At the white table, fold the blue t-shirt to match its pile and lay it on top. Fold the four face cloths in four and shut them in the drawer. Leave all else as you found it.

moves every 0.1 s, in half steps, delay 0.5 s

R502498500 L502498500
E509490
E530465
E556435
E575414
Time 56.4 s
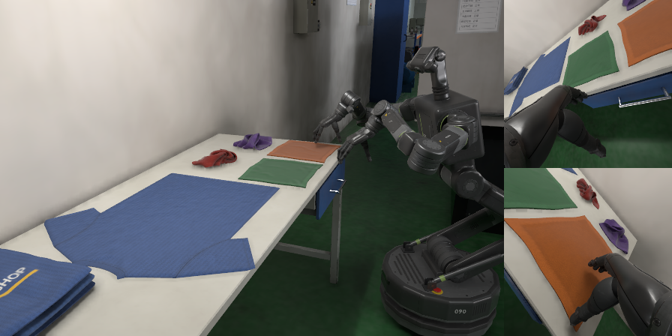C520 R590644742500600500400500505096t515488623i521606624m504606625r487607622l472604602e653630801 L600638647500600500600500495096t515512623i521394624m504394625r487393622l472396602e639611570

E575413
E557435
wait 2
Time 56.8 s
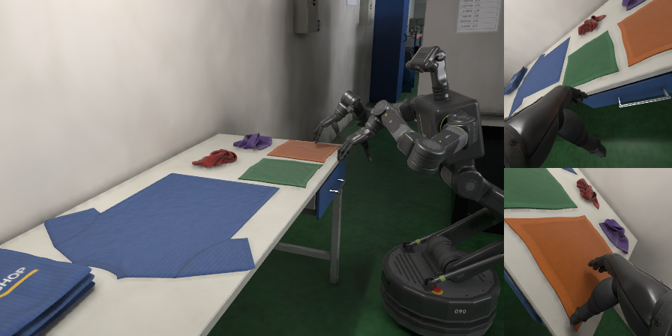C520 R590644742500600500400500505096t515488623i521606624m504606625r487607622l472604602e653630802 L600638647500600500600500495096t515512623i521394624m504394625r487393622l472396602e639611570

hold
hold
hold
hold
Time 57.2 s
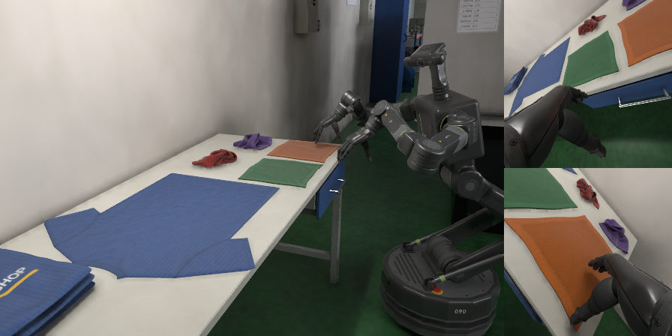C520 R590644742500600500400500505096t515488623i521606624m504606625r487607622l472604602e653630802 L600638647500600500600500495096t515512623i521394624m504394625r487393622l472396602e639611570

hold
R503488499e502486501 L503490499
R503472499501500503500e509458505 L503474499501500503500e502502508
R504454500e515434507 L505454499e506498513
R505444499e516424505 L505444499e508490517
R503440499e513424501 L504440500e508476517
R500448500e514434499 L502450501e510474513
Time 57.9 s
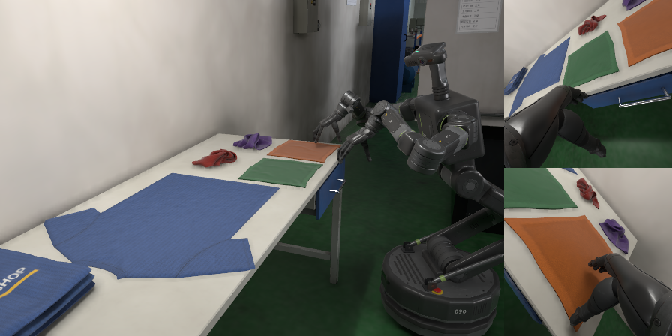C520 R590644742500600500400500505096t515488623i521606624m504606625r487607622l472604602e653630802 L600638647500600500600500495096t515512623i521394624m504394625r487393622l472396602e639611570

R500456500e515442498 L500458500e512474512
R501458498e515444498 L498458499e513472510
R503458499e515444498 L500458500e513472510
R502460501e513444498 L502460501e511476512
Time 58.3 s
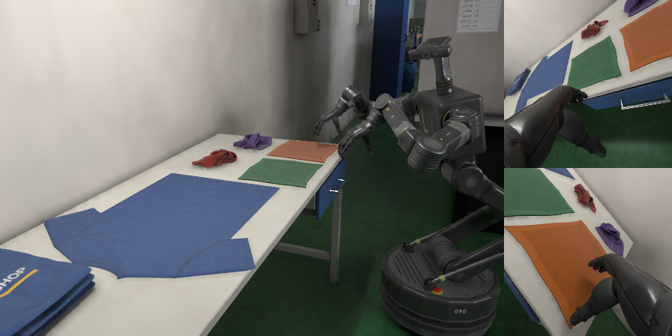C520 R591636742499600500400499505096t515488623i521606624m504606625r487607622l472604602e655619803 L601630647499600500600501495096t515512623i521394624m504394625r487393622l472396602e640610572

R500464500e513446498 L500462500e510482514
R500474500498500499500e513452499 L500474500498500499500e512488515
R500490500e510468499 Le510500514
hold
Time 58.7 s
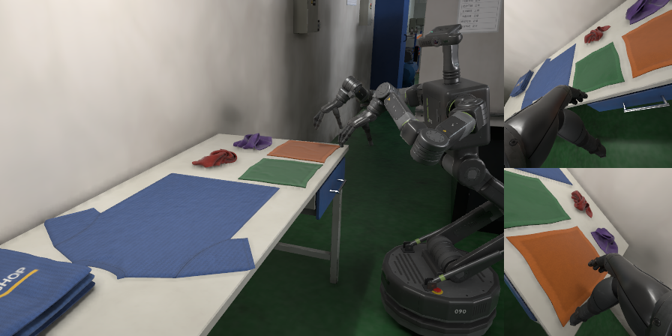C520 R591626742499600500400499505096t515488623i521606624m504606625r487607622l472604602e658605802 L601620647499600500600501495096t515512623i521394624m504394625r487393622l472396602e643604575

hold
L500496500
hold
hold
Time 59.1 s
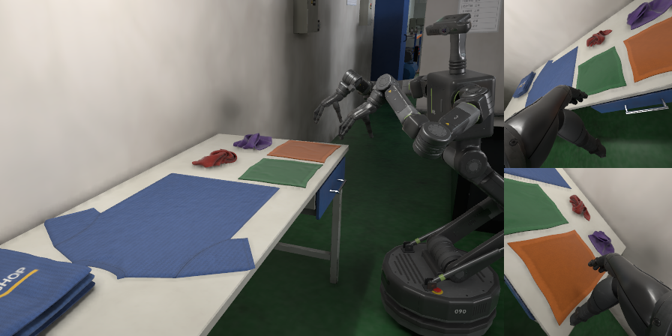C520 R591619742500600500400500505096t515488623i521606624m504606625r487607622l472604602e661593802 L600613647500600500600500495096t515512623i521394624m504394625r487393622l472396602e646600578

B501502499
B502507498
B504513497
B505518496
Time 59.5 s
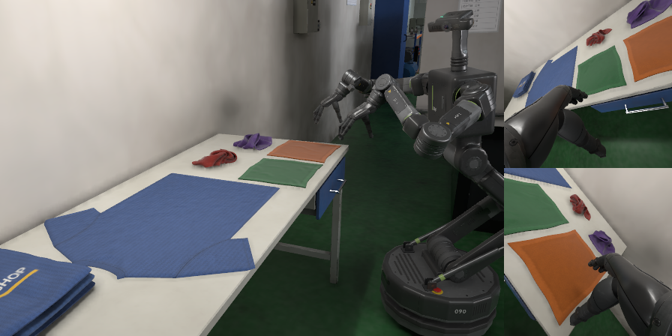C520 R590620742500600500400500505096t515488623i521606624m504606625r487607622l472604602e661593802 L600613647500600499600500495096t515512623i521394624m504394625r487393622l472396602e646601578

B507524494
B509529492
B511534491
B512539490
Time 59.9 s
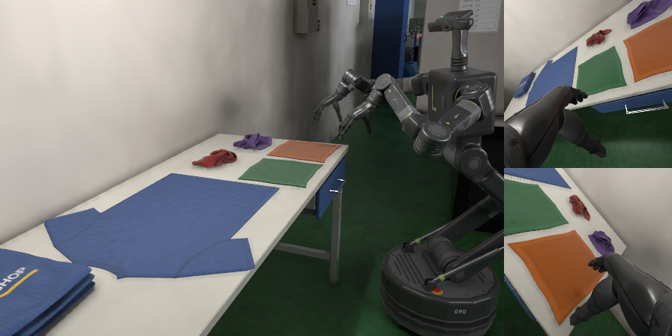C520 R590619742500600499400500505096t515488623i521606624m504606625r487607622l472604602e661593801 L600613647500600499600500495096t515512623i521394624m504394625r487393622l472396602e645601578

B514544489
B515548488
B517551487
B518556486
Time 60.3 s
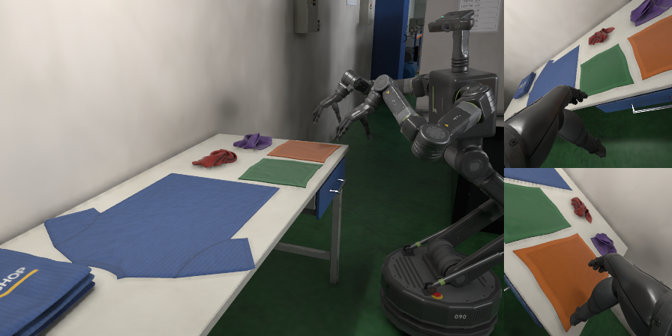C520 R588619733500600499400500507096t515488623i521606624m504606625r487607622l472604602e659593790 L595613638500600499600500493096t515512623i521394624m504394625r487393622l472396602e638601566

B519559485
B520562484
B521566483
B521568482
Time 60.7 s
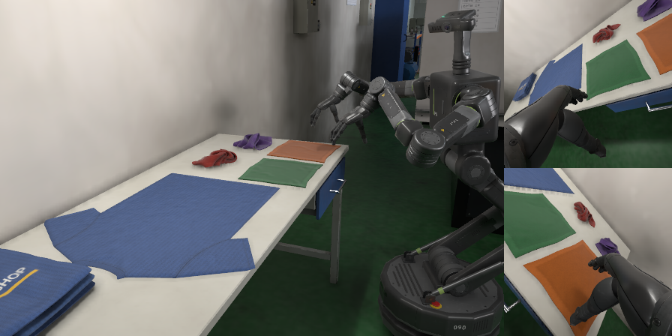C520 R582619719500600499401500510096t515488623i521606624m504606625r487607622l472604602e655593773 L587613623500600499599500490096t515512623i521394624m504394625r487393622l472396602e627601550

B522570482
B523571481
B523572482
B524574481
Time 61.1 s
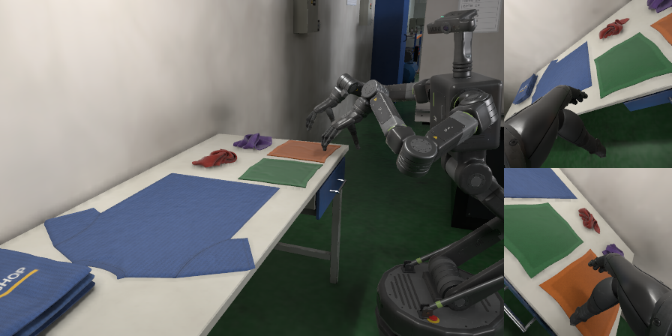C520 R576619704500600499401500514096t515488623i521606624m504606625r487607622l472604602e651593756 L576613608500600499599500486096t515512623i521394624m504394625r487393622l472396602e615600535

B525575481
B524574480
B524574481
B523572481
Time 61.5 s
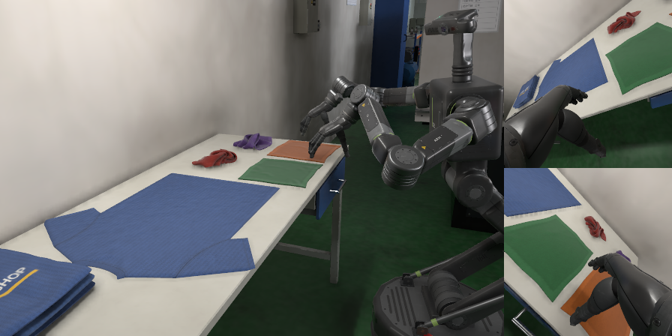C520 R566619682500600500402500519096t515488623i521606624m504606625r487607622l472604602e645593732 L562613587500600500598500481096t515512623i521394624m504394625r487393622l472396602e597600512

R504498501500500500500 L504496501500500500500 B523572482
B522569482
B522568483
B521565483
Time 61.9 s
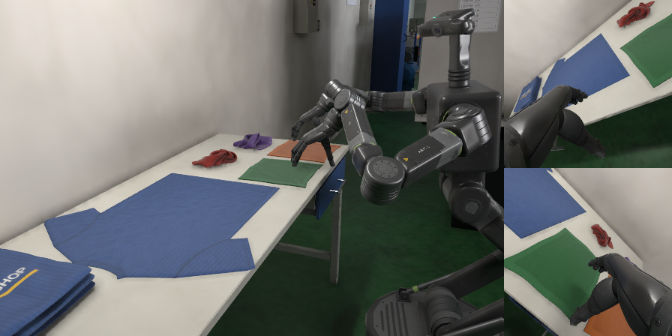C520 R554619661500600500403500525096t515488623i521606624m504606625r487607622l472604602e635593706 L545613565500600499597500475096t515512623i521394624m504394625r487393622l472396602e576600489

B520562484
B519559485
B518556486
B516551487
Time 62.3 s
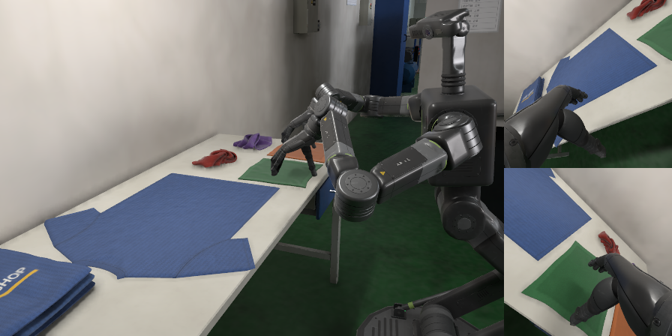C520 R542619640500600500405500530096t515488623i521606624m504606625r487607622l472604602e625593681 L527613546500600500595500470096t515512623i521394624m504394625r487393622l472396602e554600468

B515547488
B514544488
B512538490
B510533491
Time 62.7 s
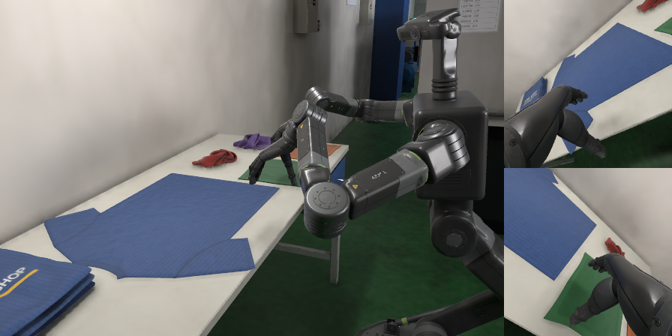C520 R528619621500600500406500535096t515488623i521606624m504606625r487607622l472604602e613593655 L509613527500600500594500465096t515512623i521394624m504394625r487393622l472396602e530600447

B509528493
B507523494
R504498503 B506518496
B504512497
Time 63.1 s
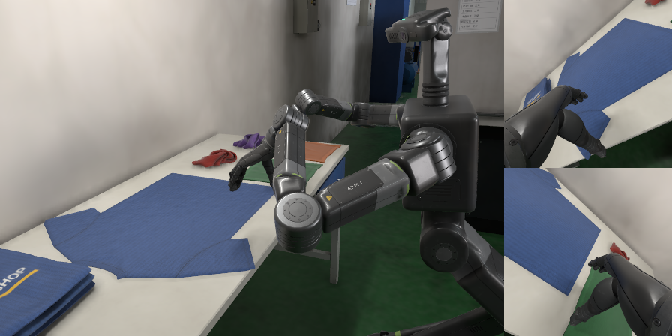C520 R520619610500600500407500538096t515488623i521606624m504606625r487607622l472604602e607593644 L498613517500600500593500462096t515512623i521394624m504394625r487393622l472396602e518600437

B502506498
hold
hold
hold
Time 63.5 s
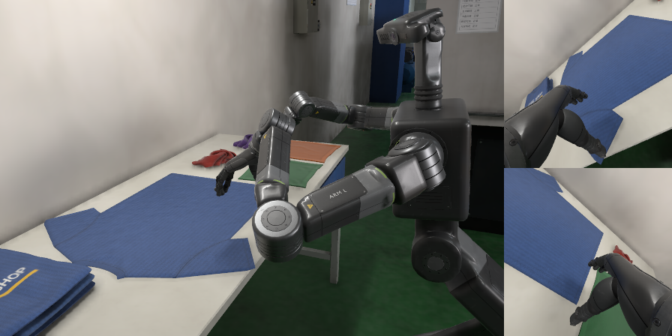C520 R514619602500600500408500540096t515488623i521606624m504606625r487607622l472604602e601593633 L489613509500600500592500460096t515512623i521394624m504394625r487393622l472396602e507600429

hold
hold
hold
hold
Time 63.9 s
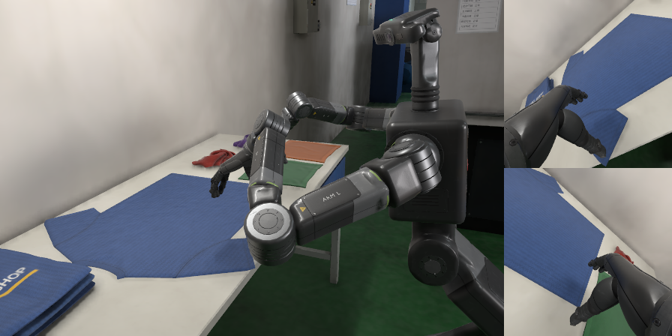C520 R512619601500600500409500540096t515488623i521606624m504606625r487607622l472604602e600593632 L487613508500600500591500459096t515512623i521394624m504394625r487393622l472396602e506600428

hold
B504500500
B514500500
B526500500
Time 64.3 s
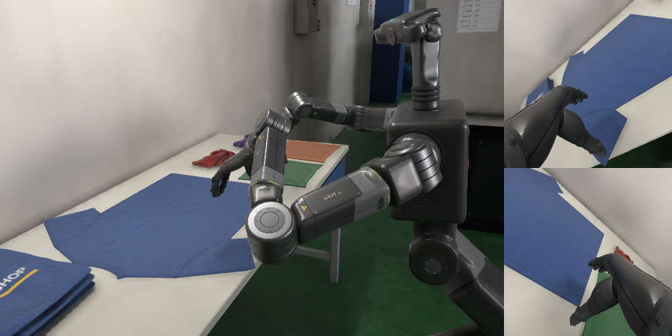C520 R513619601500600500409500540096t515488623i521606624m504606625r487607622l472604602e600593632 L488613508500600500591500459096t515512623i521394624m504394625r487393622l472396602e506600428

B531500500
B525500500
hold
hold
hold
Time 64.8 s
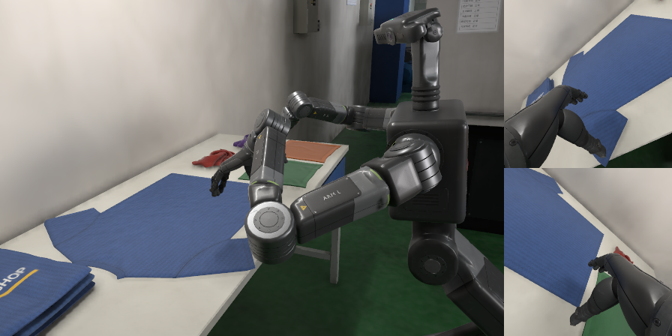C520 R512619601499600500409499540096t515488623i521606624m504606625r487607622l472604602e598593633 L487612509499600500591500460096t515512623i521394624m504394625r487393622l472396602e504600429

hold
hold
hold
hold
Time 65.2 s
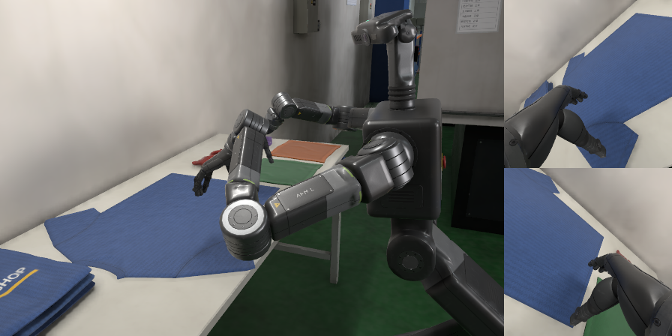C520 R500621606501600499409501540096t515488623i521606624m504606625r487607622l472604602e590593637 L475614514501600499591499460096t515512623i521394624m504394625r487393622l472396602e495600433

hold
hold
hold
hold
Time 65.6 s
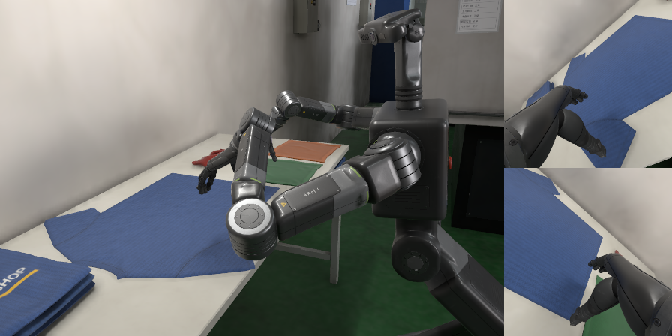C520 R503619605500600500409500540096t515488623i521606624m504606625r487607622l472604602e590593636 L478613513500600500591500460096t515512623i521394624m504394625r487393622l472396602e496600433

E488511
E461536
E428568
E400594
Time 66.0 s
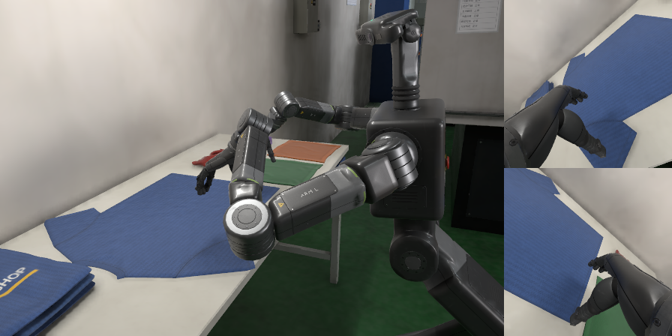C520 R502619605500600500409500540096t515488623i521606624m504606625r487607622l472604602e590593636 L477613513500600500591500459096t515512623i521394624m504394625r487393622l472396602e496600433

E389605
E397597
E425570
hold
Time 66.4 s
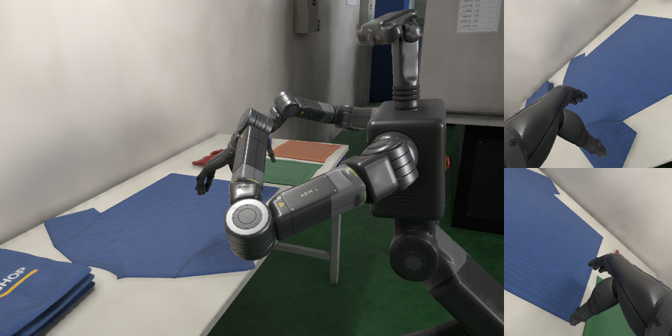C520 R502619606500600500409500540096t515488623i521606624m504606625r487607622l472604602e590593636 L477613513500600500591500460096t515512623i521394624m504394625r487393622l472396602e496600433

hold
hold
hold
hold
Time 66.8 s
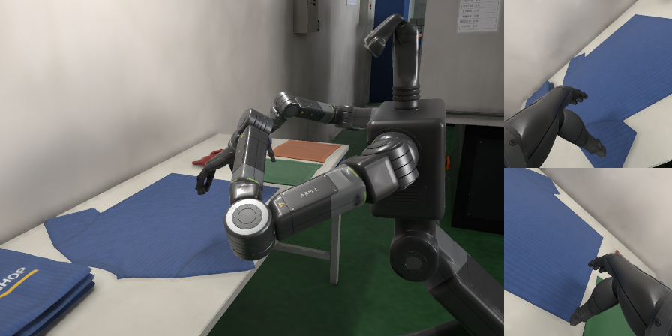C520 R502619605500600500409500540096t515488623i521606624m504606625r487607622l472604602e590593636 L477613513500600500591500459096t515512623i521394624m504394625r487393622l472396602e496600433

hold
L503498497m500501500r500501500
R507500501t500506501i500494501m500494500r500494500l500496502 L507502486t500494501i500506501m500506500r500506500l500504502
R514504502t500511501i500489501m500488500r500488500l500491504 L513508475t500489501i500511501m500512500r500512500l500509504
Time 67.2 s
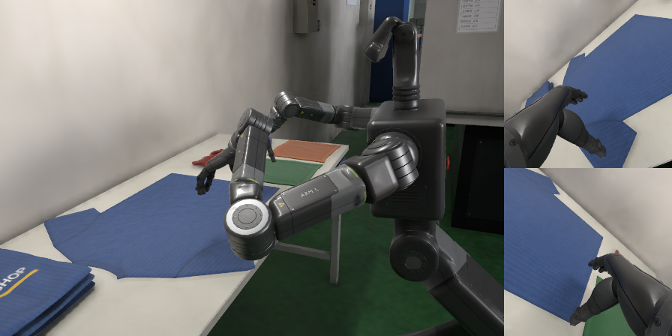C520 R502619605500600500409500540096t515488623i521606624m504606625r487607622l472604602e590593636 L477613513500600500591500459096t515512623i521394624m504394625r487393622l472396602e496600433

R521510504t500511501i500488501m500488500r500488500 L521518458t500488501i500512501m500512500r500512500
R524516505t500512500i500488500m500488500r500488500 L526526445t500487500i500512500m500512500r500512500l500504502
R527522506500502500500t500512500i500489500m500488500r500488500l501494503 L526532440500502500500t500488500i500511500m500512500r500512500l501506503
R525526507t500512500i500489500m500488500r500488500l501490503 L525538443t500488500i500511500m500512500r500512500l501510503
R523532507t500513500i500489500m500488500r500488500l501485502 L523544448t500487500i500511500m500512500r500512500l500515502
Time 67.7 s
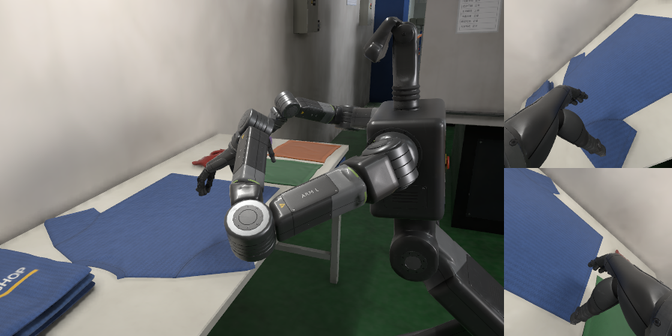C520 R503620606500600500409500540096t515491624i521602625m504603625r488603622l472602604e590593636 L478613511500600500591500459096t515509624i521398625m504397625r488397622l472398604e496601432

R521536508t500511500i500489500m500489500r500489500l500486501 L521548454t500489500i500511500m500511500r500511500l500514501
R519542509t500503500i500498500m500499500r500495500l500493500 L517552460t500492499i500504499m500502499r500505500l500507500
R517546508t501516497i500491498m500496499r500496500l500495500 L514558463t500502500i500502500m500501500l500501500
R512552508t500501500i500498500m500497500 L510562474t500499500i500502500m500502500r500502500l500503500
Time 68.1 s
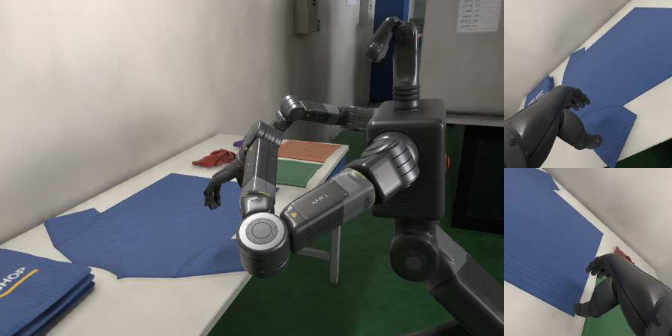C520 R508625607500600500409500541061t515509624i521584626m504585625r488585622l473591608e597594638 L483620499500600500591500459060t515491624i521416626m504416625r488415622l473409608e504602416

R507554506t500503500i500496500m500497500l500498500 L506564480t501488498i500508499m500505499r500502500
R505548507t501515497i500490499m500494499 L503556488t500499500i500502500m500501500l500502500
R503534503t500498500i500501500m500499500 L501540493t500493499i500504500m500502500
R503518501 L501520497t499505501i500497501m500500501
